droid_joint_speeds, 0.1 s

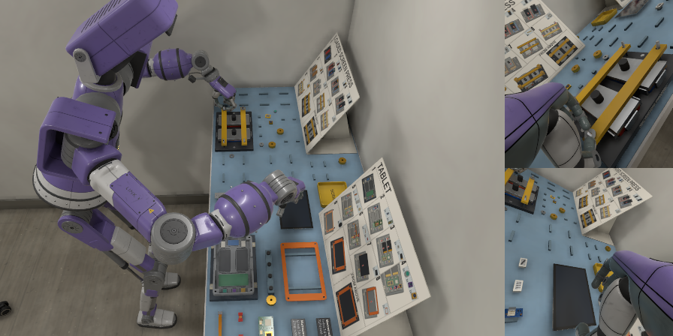R joints 87 47 -74 87 90 -54 -27, 551 -146 123, 0 0 -100, 51 86 0, 36, tips 15 11 112, 15 82 114, 6 43 74, -10 40 66. L joints -5 44 27 107 70 -65 -32, 351 412 33, -2 -3 -100, -92 40 1, 5, tips 18 -32 106, 19 -59 108, 6 -45 64, -10 -42 58. Torso joints 476. Base. Camera 429 -907 1112, 2 68 -74, 100 -2 0

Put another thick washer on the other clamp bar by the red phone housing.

[0.00, 0.00, 0.00, 0.00, 0.00, 0.00, 0.00, 0.62, 0.000, 0.000, 0.000, 0.000, 0.000, 0.000, 0.000, 0.000, 0.000, 0.000, 0.000, 0.000, 0.00, 0.00, 0.00, 0.00, 0.00, 0.00, 0.00, 0.91, 0.001, 0.013, 0.007, 0.001, -0.011, 0.001, 0.000, 0.000, 0.000, 0.000, 0.000, 0.000, 0.000, 0.000, 0.000, 0.00]
